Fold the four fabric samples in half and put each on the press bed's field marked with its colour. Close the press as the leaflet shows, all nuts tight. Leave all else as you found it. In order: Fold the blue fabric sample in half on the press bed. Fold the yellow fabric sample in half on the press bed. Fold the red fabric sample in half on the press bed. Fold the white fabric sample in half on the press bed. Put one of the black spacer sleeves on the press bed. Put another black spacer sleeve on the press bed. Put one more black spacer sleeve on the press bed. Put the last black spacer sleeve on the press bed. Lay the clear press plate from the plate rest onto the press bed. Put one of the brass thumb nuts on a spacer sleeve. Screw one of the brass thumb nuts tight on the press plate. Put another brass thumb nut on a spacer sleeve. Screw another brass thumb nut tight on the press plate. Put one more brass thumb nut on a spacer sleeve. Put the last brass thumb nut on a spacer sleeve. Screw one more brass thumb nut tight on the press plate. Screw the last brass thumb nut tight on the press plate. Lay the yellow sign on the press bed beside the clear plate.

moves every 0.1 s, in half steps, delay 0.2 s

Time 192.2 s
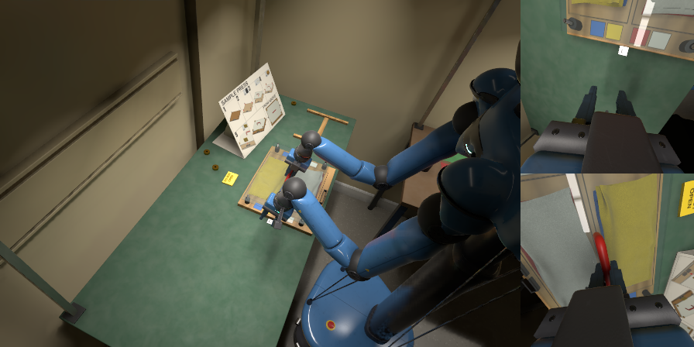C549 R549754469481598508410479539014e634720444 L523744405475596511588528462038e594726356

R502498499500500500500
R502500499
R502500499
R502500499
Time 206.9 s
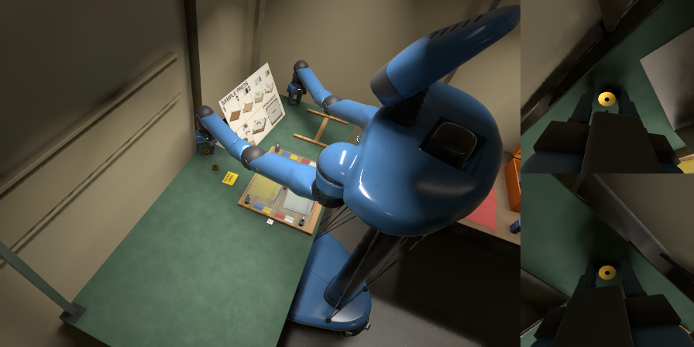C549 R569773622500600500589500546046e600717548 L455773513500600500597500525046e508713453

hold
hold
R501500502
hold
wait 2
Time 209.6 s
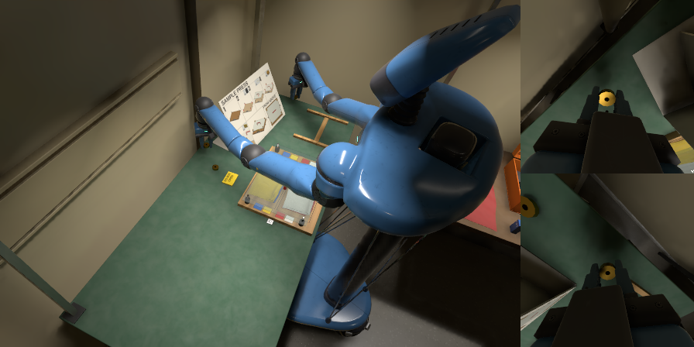C549 R569762622500600500589500546029e600715549 L455762513500600500597500525029e508712453

B461504500
B453505501
B454505501
B461504500
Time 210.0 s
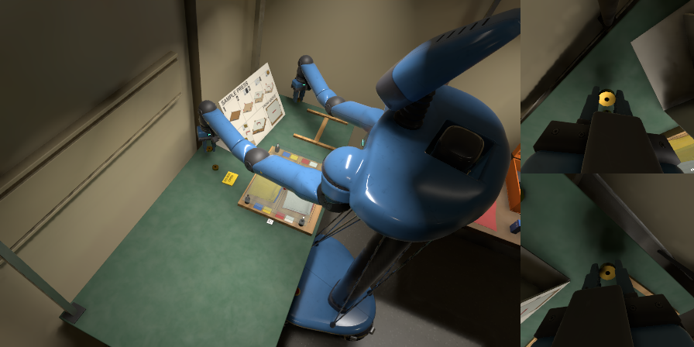C549 R577762614501600500589500546029e610715538 L463762504500600499597500525029e518712442

B475503500
hold
hold
hold
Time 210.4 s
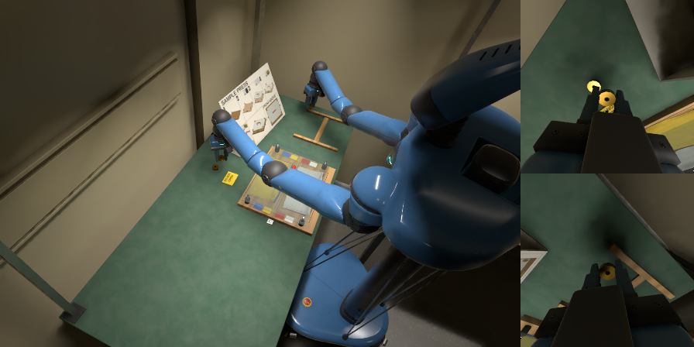C549 R588761602500600500589500546029e618715530 L475761492499600500597501525029e527712433

hold
hold
hold
hold
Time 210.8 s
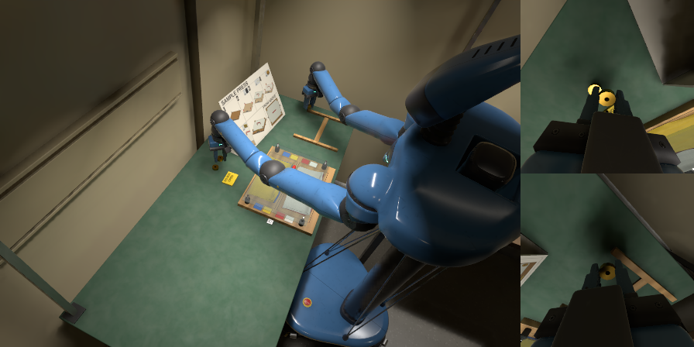C549 R587762603500600500589500546029e618715530 L473762494500600500597500525029e526712434

hold
hold
hold
hold
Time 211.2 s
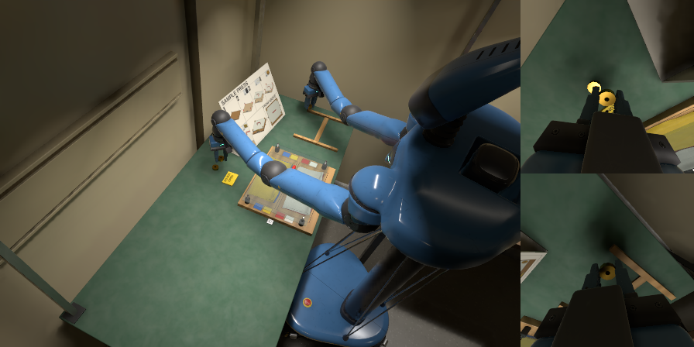C549 R587762603500600500589500546029e618715530 L473762493500600500597500525029e526712434

R502490499e500494500 L502490499e500494500
R500482500e500482500 L500482500e500482500
R500472500e500470500 L500472500e500470500
R502462499e500462500 L502462499e500462500
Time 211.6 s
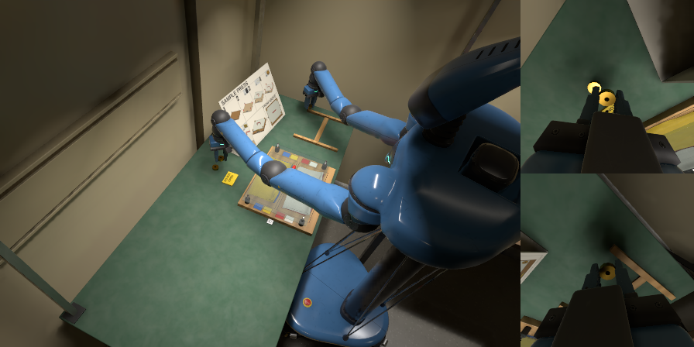C549 R587760603500600500589500546029e618713530 L473760493500600500597500525029e526710434

R502452499e500458500 L502452499e500458500
R502444499e498456501 L502446499e498458501
R500450497e500460500 L502450499e500460500
R499460498e500460500 L500458500e500460500
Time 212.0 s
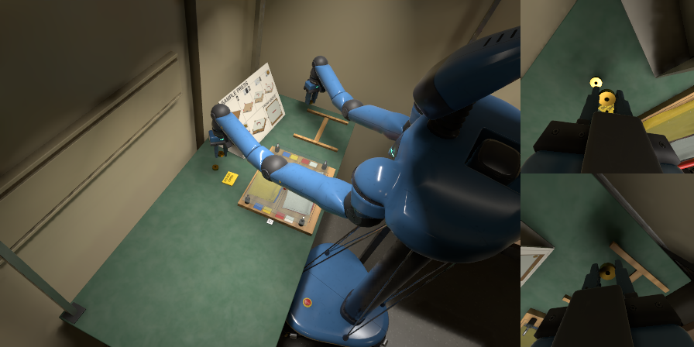C549 R587750603500600500589500546029e618704530 L474750493500600500597500525029e526701434

R500462500e500460500 L500462500e500460500
R500458500e500458500 L499458498e500460500
R502456499e500458500 L499456498e500458500
R502456499e500458500 L500456500e500458500
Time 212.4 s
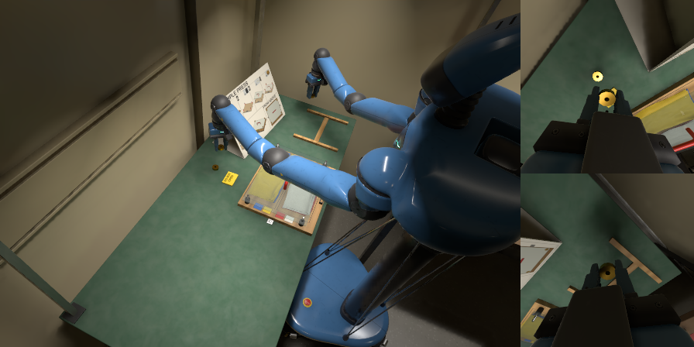C549 R587741603500600500589500546029e618695530 L473740493500600500597500525029e526692434

R500460500e500460500 L502460499e500460500
R500460500e500460500 L502460499e500460500
R500458500e500458500 L500458500e500458500
R502456499e500458500 L500456500e500458500
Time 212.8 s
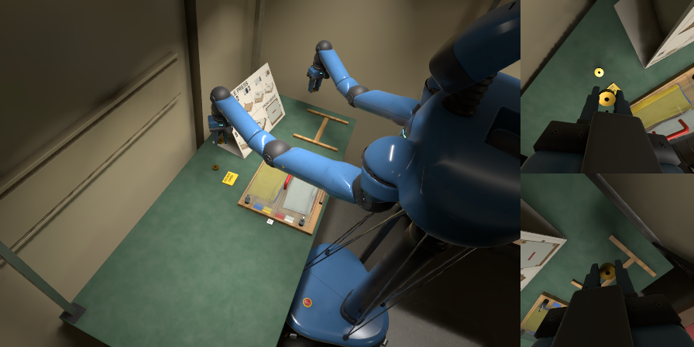C549 R587733603500600500589500546029e618686530 L473732493500600500597500525029e526683434

R502458499e500460500 L502458499e500460500
R502460499e500460500 L502460499e500460500
R500460500e500458500 L500460500e500458500
R500456500e500458500 L500456500e500458500
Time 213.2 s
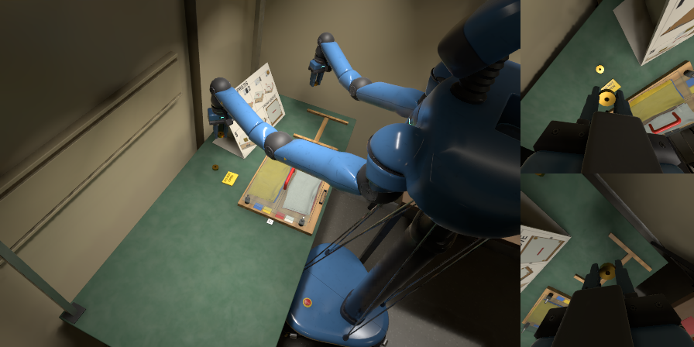C549 R587723603500600500589500546029e618677530 L473723493500600500597500525029e526674434

R499456498e500460500 L500458500e500460500
R500460497e500462500 L502460499e500462500
R502464499e500462500 L502464499e500462500
R500472500e502462499 L502472499e502464499
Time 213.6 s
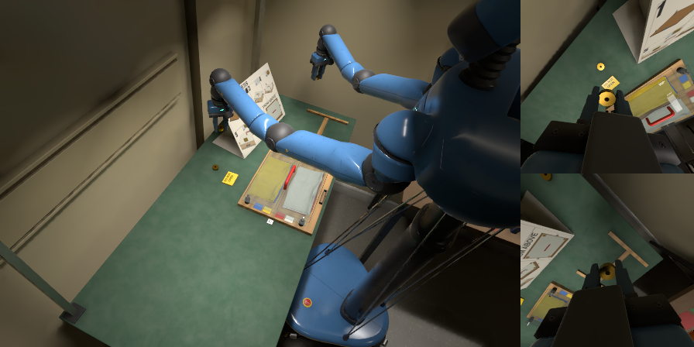C549 R587714603500600500589500546029e618668530 L473714493500600500597500525029e526665434

R500482500e500474500 L500482500e500474500
L500492500e500490500
hold
R500496500
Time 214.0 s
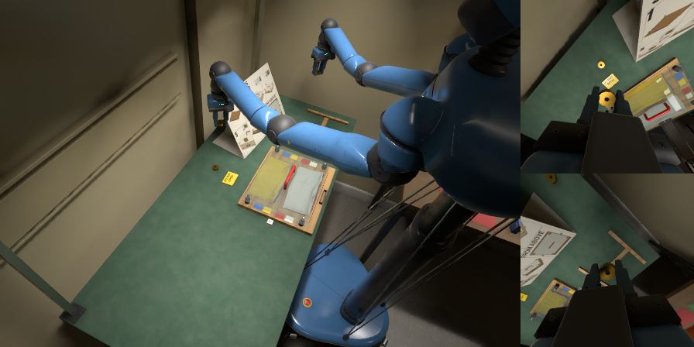C549 R587709603500600500589500546029e618662530 L474709493500600500597500525029e526660434

hold
L500496497
R500498497 L502498496
R488504489500498500500 L502508493500498500500
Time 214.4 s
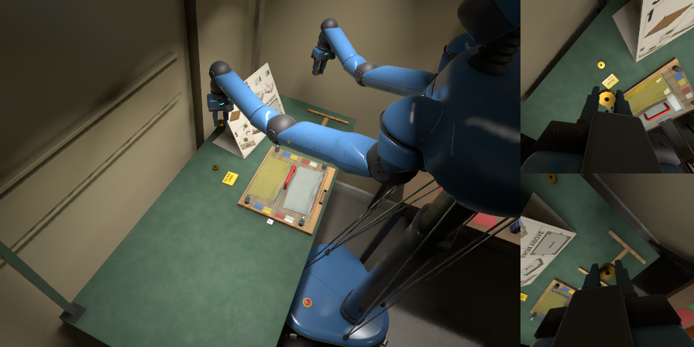C549 R587709603500600500589500546029e618662530 L473709493500600500597500525029e526660434

R472512479 L503518487500496500500
R458522468500496500500 L506528479500494500500
R447528458500494500500 L508536472500494500500
R442532449500492500500 L510540468500492500500
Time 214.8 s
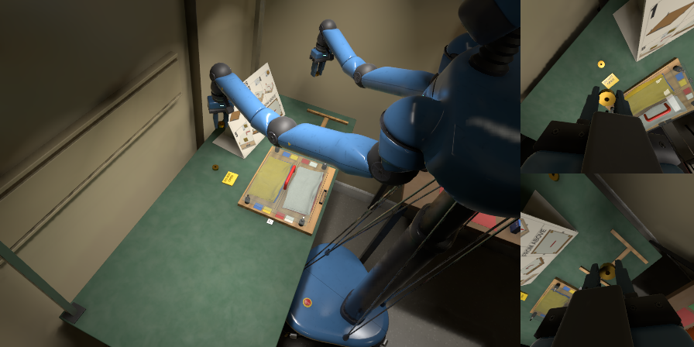C549 R583711600500600500588500547029e615665527 L474712491500600500596500527029e527665432

R440534443500492500500 L515542464500490500500
R443534438500492500500 L518542462500490500500
R447534435500492500500 L518540462500492500500
R450534433498492501500 L518540459500492500500
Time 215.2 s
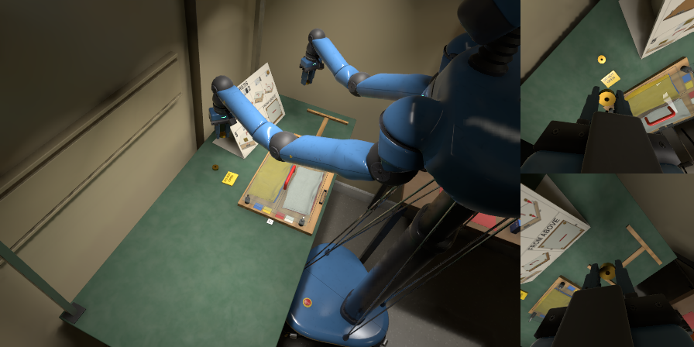C549 R568720586501600500585499553029e610673519 L477723483500600500594500534029e531677425

R450534433498492501500 L521540457500490500500
R451532431500492500500 L526538456500490500500
R454532429500492500500 L528536456499492498500
R457532426500492500500 L529534453499490498500
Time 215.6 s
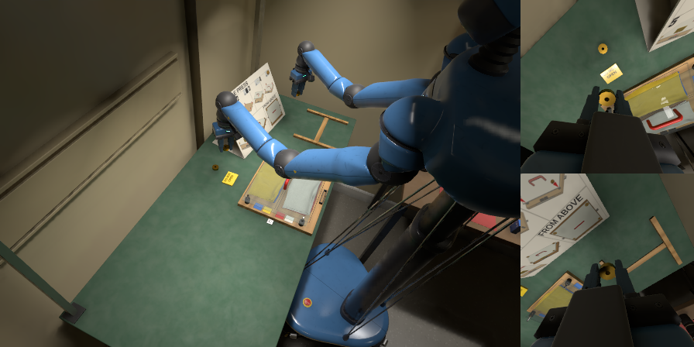C549 R558727574500600500582500557029e606680510 L481730475499600500592500540029e537688417

R460532424501492502500 L529530453500490500500
R466532421500492503500 L532530450500490500500
R471530420498490501500 L535528448500490500500
R472530419499490498500 L538526448500490500500
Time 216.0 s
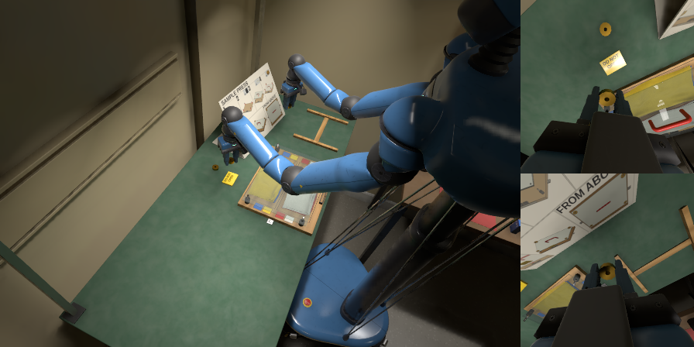C549 R549735557500600501578500562029e605688499 L487738465500600500589500546029e544697408

R474530418500492500500 L539524447499490498500
R475530417500492500500 L541520446499490498500
R481528417500492500500 L541518446500490500500
R489524426498492501500 L537514451500492500500
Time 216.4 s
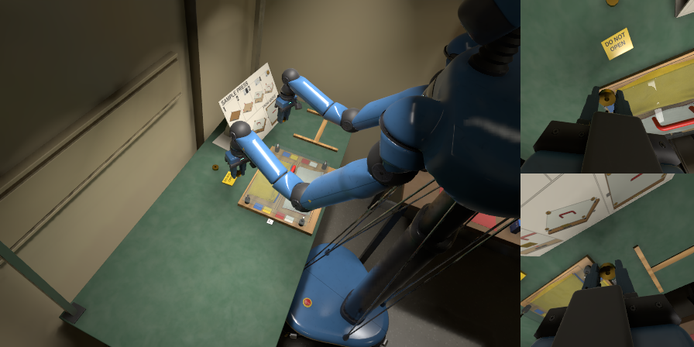C549 R542742536500600500573500568029e605694489 L497744452500600500584500554029e553705398

R495520437498492501500 L534510459500494500500
R496514451 L527506470500494500500
R498510466500498500500 L519506479
R497504484500498500500 L510502490499498498500
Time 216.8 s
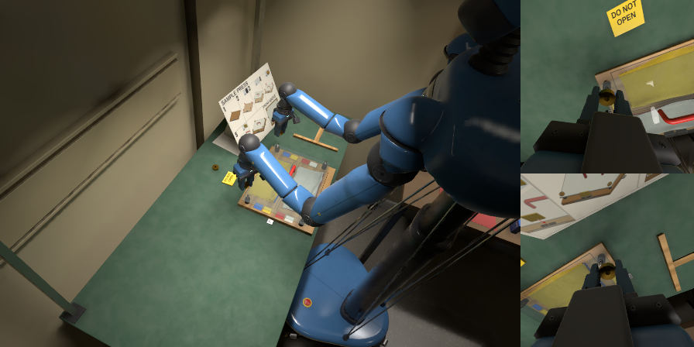C549 R540747523500600500570500572029e607699481 L504747443500600501581500558029e561710390

R499502496 L502500496
hold
hold
R502510499 L503512500
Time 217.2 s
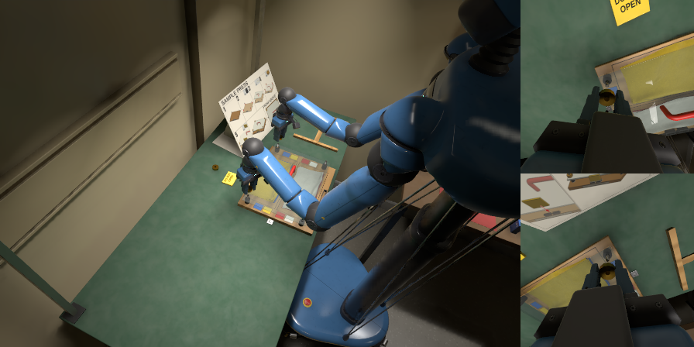C549 R540748520500600500569500572029e608700480 L505748441500600500580500559029e562710389

R502524499 L503526500
R502530499 L500530500
R500526500 L500526500
R503516500 L500516500
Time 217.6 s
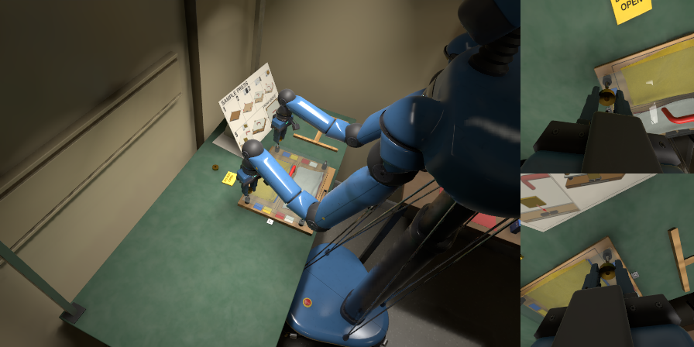C549 R540752520500600500569500572029e608700479 L506751441500600500580500559029e563711388

hold
R500498500
hold
hold
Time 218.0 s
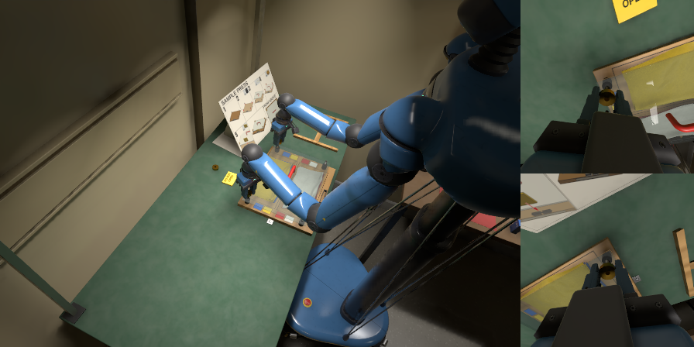C549 R540755520500600500569500572029e609700479 L505754441500600500580500559029e563711388

R500498500499500498500
hold
R502500499 L500500500
R502502499 L500502500
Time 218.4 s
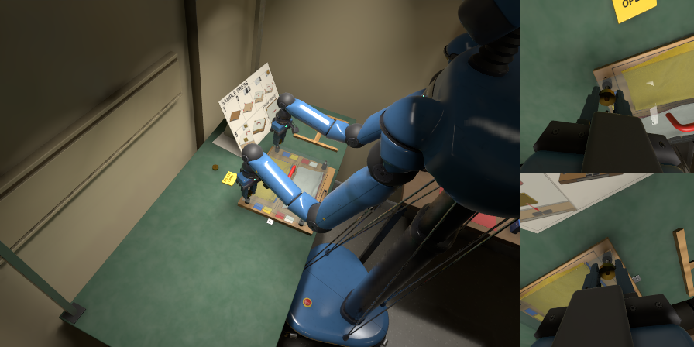C549 R540754520500600500569500572029e608700480 L505754441500600500580500559029e563711388

R502502499
R500502500 L500502500
R500504500 L500504500
R500504500 L500504500
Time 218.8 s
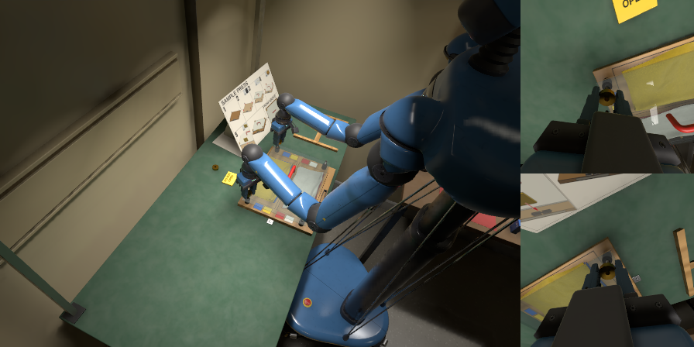C549 R540755520500600500569500572029e608700479 L505755441500600500580500559029e563711388

R500504500
L502502499
R502502499 L502504499
R502504499 L500504500500500503500
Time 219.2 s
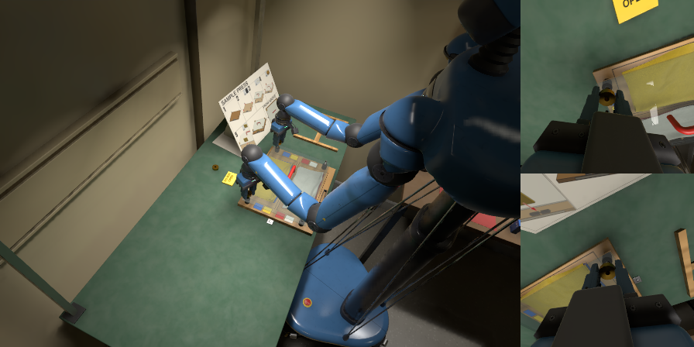C549 R540756520500600500569500572029e608700480 L505756441500600500580500559029e563711388

R500504500 L500504500
R500504500 L500502500500500500500
L500502500
R502500499 L500502500
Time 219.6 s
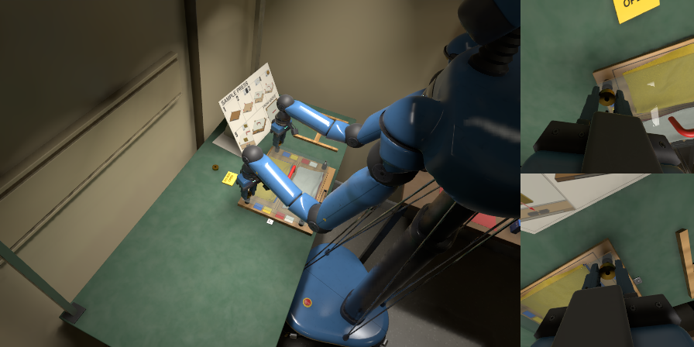C549 R540757520500600500569500572029e608700480 L505757441499600500580501559029e564711388

R502500499
hold
hold
R500500500
hold
